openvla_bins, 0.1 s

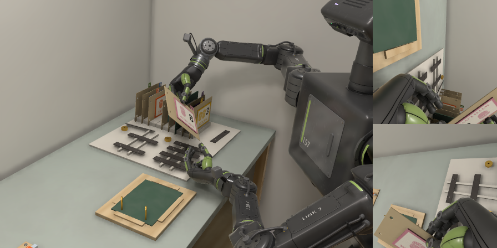R -17 -75 1257, 4 79 -62, -84 36 40, 0, tips 15 42 123, 23 54 125, 5 53 124, -10 42 56, -22 42 51. L 31 78 1184, -13 -75 65, 84 -43 -33, 18, tips 15 -30 125, 23 -63 126, 6 -63 125, -10 -40 66, -21 -39 59. Base. Camera 1528, 7 -90 -42

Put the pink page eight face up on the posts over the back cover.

128 128 128 128 128 128 0 128 128 128 128 128 128 128 128 128 128 128 128 128 128 128 128 128 128 128 128 128 48 128 128 128 128 128 128 128 128 128 128 128 128 128 128 128 128 128 128
